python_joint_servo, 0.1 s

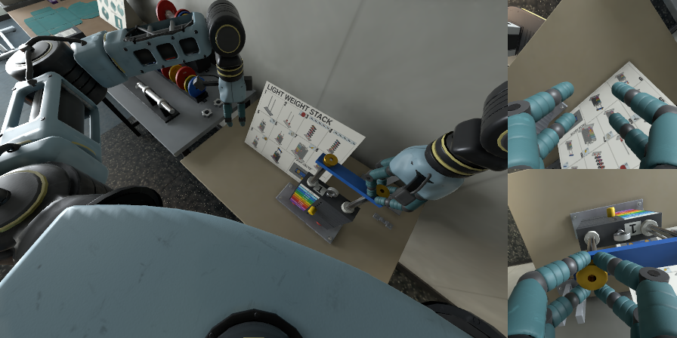R joints 85 65 -69 139 102 -102 18, 316 -192 373, 0 0 -100, 54 84 0, 2, tips 19 -9 129, 19 9 129, -19 9 129, -19 -10 129. L joints 86 54 -81 112 90 -97 -98, 443 200 328, 0 1 -100, 91 41 0, 37, tips 19 27 131, 19 -26 131, -19 -27 131, -19 26 131. Torso joints 776. Base. Camera 113 21 715, 42 15 -90, 34 -94 0
right.servo_j([1.492, 1.126, -1.205, 2.431, 1.773, -1.785, 0.315])
right.gripper.move(0.002)
right.move_thumb(0.019, -0.009, 0.129)
right.move_index(0.019, 0.009, 0.129)
right.move_middle(-0.019, 0.009, 0.129)
right.move_ring(-0.019, -0.010, 0.129)
left.servo_j([1.502, 0.936, -1.413, 1.949, 1.566, -1.685, -1.712])
left.gripper.move(0.037)
left.move_thumb(0.019, 0.027, 0.131)
left.move_index(0.019, -0.026, 0.131)
left.move_middle(-0.019, -0.027, 0.131)
left.move_ring(-0.019, 0.026, 0.131)
torso.move(0.776)
base.move(0.000, 0.000, 0.000)

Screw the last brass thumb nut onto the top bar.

right.servo_j([1.563, 1.135, -1.263, 2.431, 1.797, -1.765, 0.933])
right.gripper.move(0.000)
right.move_thumb(0.018, -0.001, 0.126)
right.move_index(0.020, -0.005, 0.122)
right.move_middle(-0.018, -0.003, 0.123)
right.move_ring(-0.018, 0.004, 0.122)
left.servo_j([1.532, 0.936, -1.429, 1.948, 1.586, -1.687, -1.711])
left.move_thumb(0.019, 0.026, 0.131)
left.move_middle(-0.019, -0.026, 0.131)
torso.move(0.770)
